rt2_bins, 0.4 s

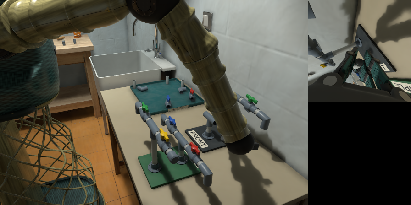R 809 -458 108, 49 71 -51, -71 -1 -70, 21. Base. Camera 278 -1031 653, 30 82 -48, 94 -35 -2

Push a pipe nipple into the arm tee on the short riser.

0 124 132 128 128 128 128 255 128 128 128
